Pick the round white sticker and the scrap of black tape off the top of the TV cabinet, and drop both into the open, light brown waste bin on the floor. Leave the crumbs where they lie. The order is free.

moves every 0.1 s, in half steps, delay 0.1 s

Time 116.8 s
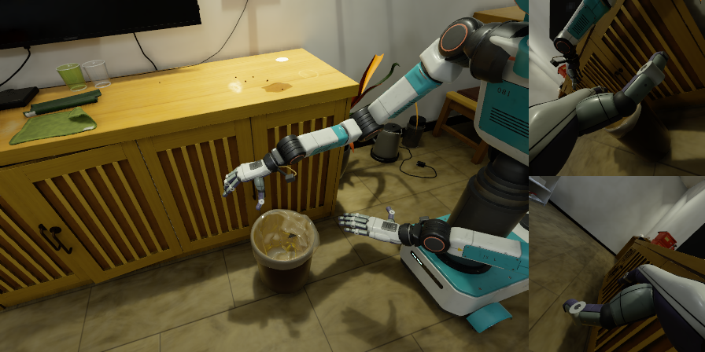C539 R470651413462592492409461482083t576504606i521603619m505600622r486598616l473583603e579623466 L569688395463590521577543453093t617466541i526363595m504354601r483361595l461379581e671636328

R502460501t507502494m500515496r499514495l497512497e509462487 L500462500e502462501
R502460501t509502493m500515495r499514494l497511496e508460488 L502460501e502460501
R500460500t509502493m500515494r499511495l497511495e506458488 L502458501e504460502
R500462500t508503493m500514493r499508497l497511494e506460488 L502460501e502460501
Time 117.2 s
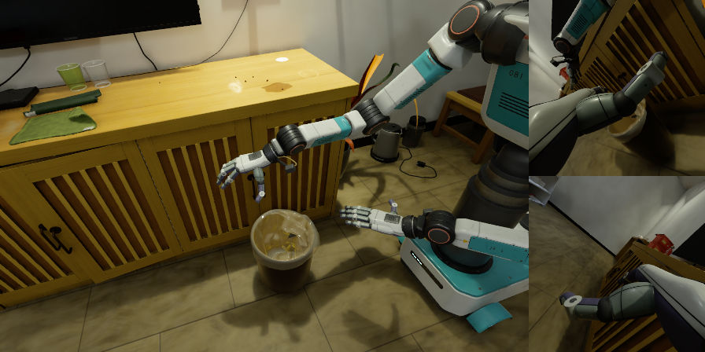C539 R470643413462592492409462482090t585506599i521603619m505619617r485617609l469598598e581614463 L569679395463590521577543453093t617466541i526363595m504354601r483361595l461379581e671627329

R502464501t508503493m500512494r500505498l497511493e507460486 L501464498e502460501
R503464499t507503493m500508495r500505498l497510493e507460486 L503464499e502460501
R500464500t506503493m500506497r500505498l498508494e508460484 L502462501e501460503
R500474500t505503495m500505497r500505498l499506495e509460482 L502470501e500460504
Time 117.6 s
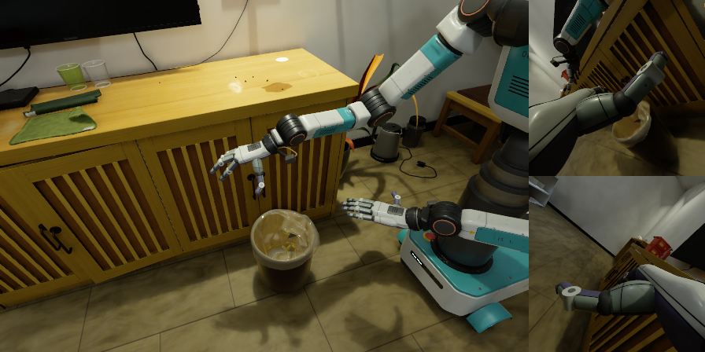C539 R470634413462592493409462482093t595510590i521604619m505634610r484625606l465612590e583605460 L570670395463590521577543453093t617466541i526363595m504354601r483361595l461379581e671618329

R503488499501500498500t504503495m500504498r500505497l499504496e509472482 L502484501e500472504
Rt506504491m500504498r499505497e506492489
Rt509506486m500504498r499505497 L502500501
R500498500t509507485m500504497r499504497
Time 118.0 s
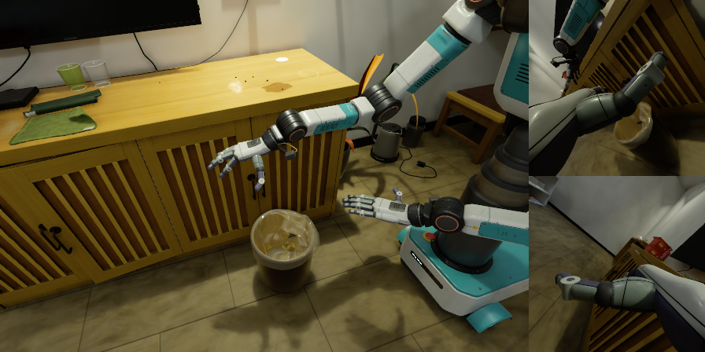C539 R470633413463593493409463482092t603515581i521604619m505639607r484631603l464617585e584599456 L570668395463591521578542453093t617466541i526363595m504354601r483361595l461379581e671612330

Rt508507485m500504497r500504496
Rt506506486r500503497
R496488500499500502500t505506487
R487468500499500506500t504506489
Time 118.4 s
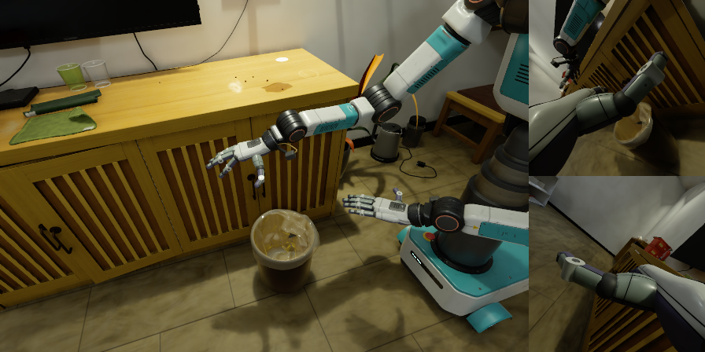C539 R470632413463593493409462482086t613523562i521604619m505644603r483636599l464617585e584600456 L570668395463590521578543453093t617466541i526363595m504354601r483361595l461379581e671612330

R478446500500500509500t503505490
R469424500498500512500t502505490
R461410498497502514500t501504492
R459404497496502516500
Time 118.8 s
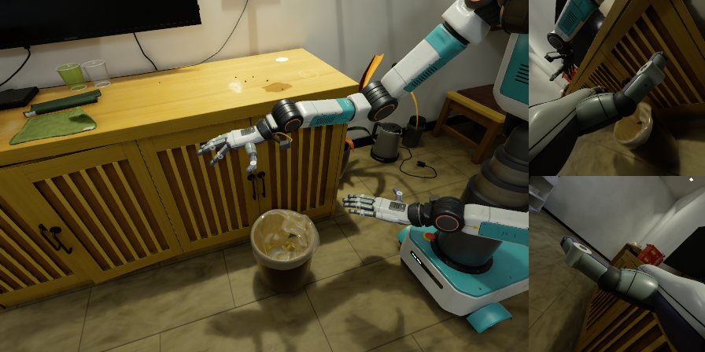C539 R465621412457590492412456483080t616529550i521604619m505644603r483636598l464617585e581597456 L570668395463590521578543453093t617466541i526363595m504354601r483361595l461379581e671612330

R458402498496500516500
R457400500498500517500
R458402503498502517500
R460404513497502519500
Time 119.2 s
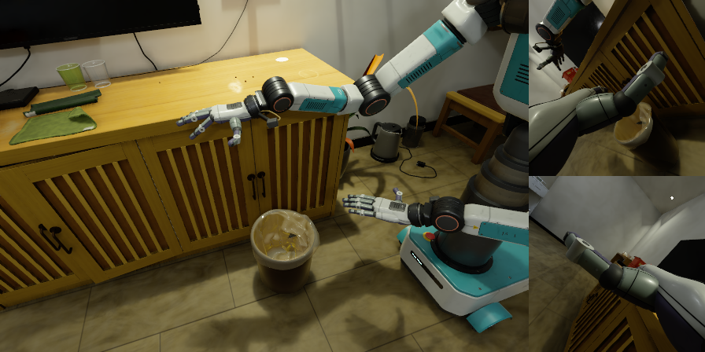C539 R454597412445583490418444485077t617532545i521604619m505644603r483636598l464617585e574591455 L570668395463590521578543453093t617466541i526363595m504354601r483361595l461379581e671612330

R463406528497500519500
R467410546497500519500
R473418565495504518500
R480432578496510512500
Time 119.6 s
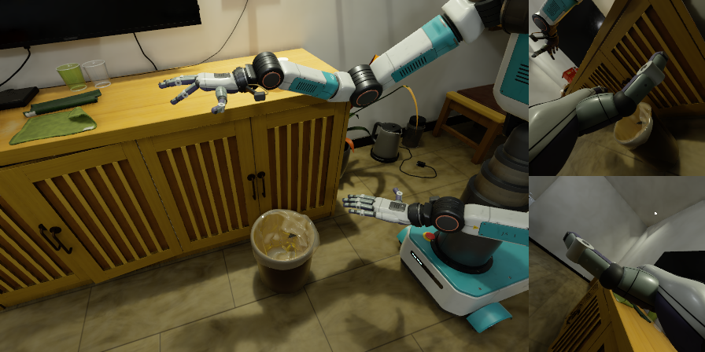C539 R446577420434574489427433487077t617532545i521604619m505644603r483636598l464618585e567584457 L570667395463590521578543453093t617466541i526363595m504354601r483361595l461379581e671612330

R486442587499516506500
R491454595501520503500
R496466599500520500500
R500474604498520499500e502486539
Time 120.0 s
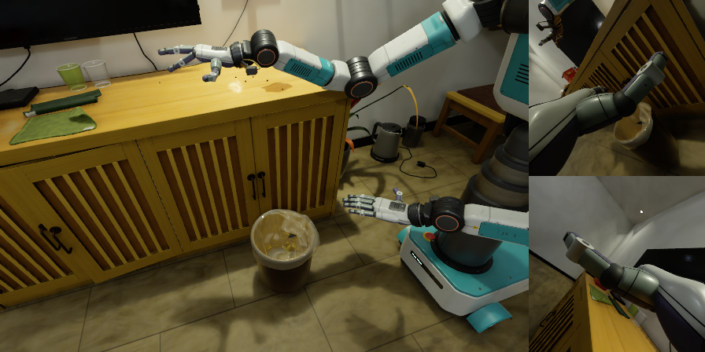C539 R442565440430571497429430497077t617532545i521604619m505644603r483636598l464618585e566580463 L570667395463590521578543453093t617466541i526363595m504354601r483361595l461379581e671612330

R504480606501520498500
R507486605501518498500
R508490606501516498500
R510492607501516498500
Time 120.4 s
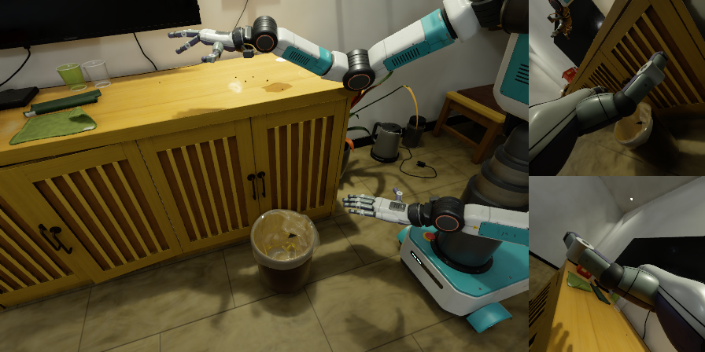C539 R443561464431572506428431507077t617532545i521604619m505644603r483636598l464617585e567578472 L570667395463590521578543453093t617466541i526363595m504354601r483361595l461379581e671612330

R513492606498518499500
R515492605498518499500
R520494605501518498500
R525496603501518498500
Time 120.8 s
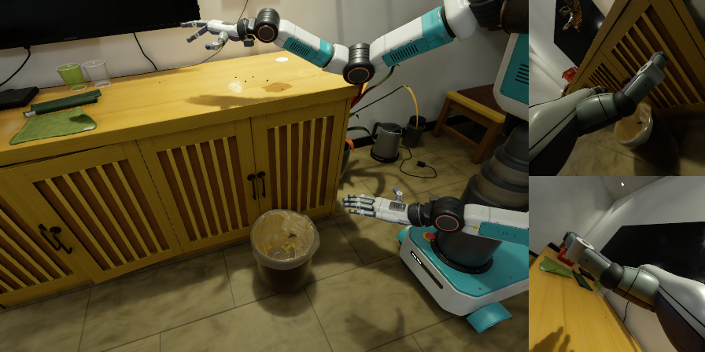C539 R445560485433573514429432516077t617532545i521604619m505644603r483636598l464617585e570576481 L570667395463590521578543453093t617466541i526363595m504354601r483361595l461379581e671612330

R532498600501518498500
R536502600499518497500
R540502597498518495500
R545504595496518491500
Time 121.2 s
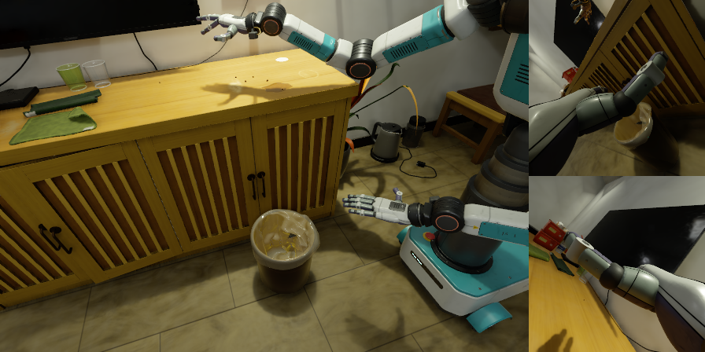C539 R453560511437574523431433527077t617532545i521604619m505644603r483636598l464617585e575575489 L570667395463590521578543453093t617466541i526363595m504354601r483361595l461379581e671612330

R553506593493518487500
R558508589491516486500
R561508586489516486500
R568512582489516486500e539488543
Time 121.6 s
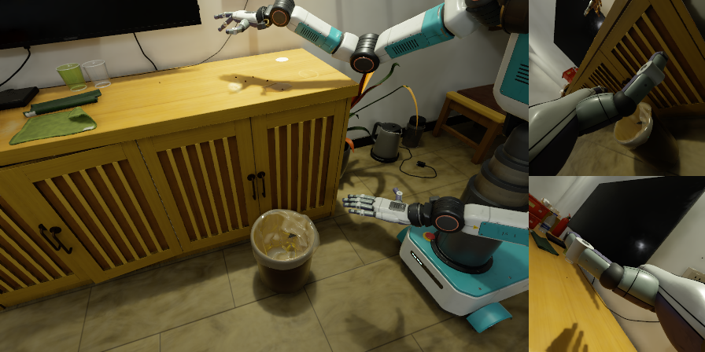C539 R465562532448581526429442540077t617532545i521604619m505644603r483636598l464617585e581573497 L570667395463590521578543453093t617466541i526363595m504354601r483361595l461379581e671612330

R573514576491516486500
R576516571491516486500
R577516569489516486500
R580518568489516486500
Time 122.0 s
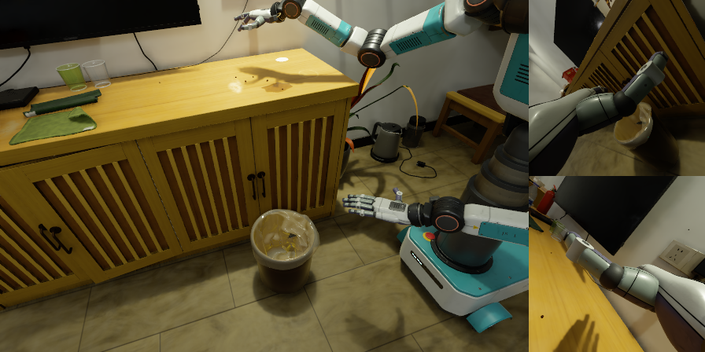C539 R482566549460588525429453552077t617532545i521604619m505644603r483636598l464618585e590572505 L570667395463590521578543453093t617466541i526363595m504354601r483361595l461379581e671612330

R582518567492514485500
R580518566492514485500
R579518566489516486500
R578520563489516486500
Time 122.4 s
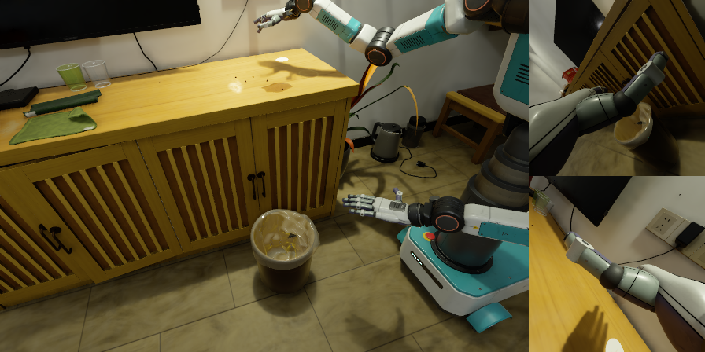C539 R498570562470593523431463562077t617532545i521604619m505644603r483636598l464618585e598572510 L570667395463590521578543453093t617466541i526363595m504354601r483361595l461379581e671612330

R572516557491514486500
R557514547495512488500
R539510534497508492500
R519502516497504496500
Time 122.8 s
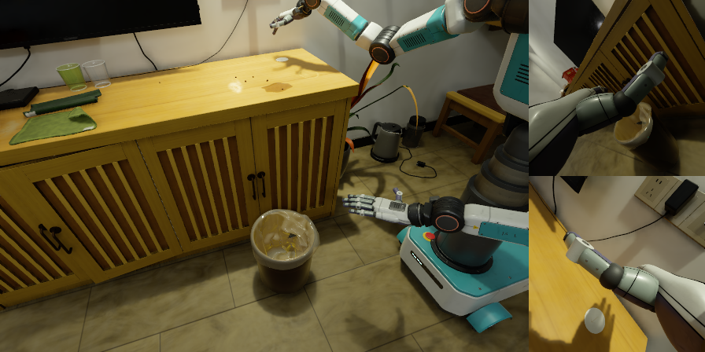C539 R515574575482597519435474571077t617532545i521604619m505644603r483636598l464618585e603571513 L570667395463590521578543453093t617466541i526363595m504354601r483361595l461379581e671612330

hold
hold
hold
Re508494506
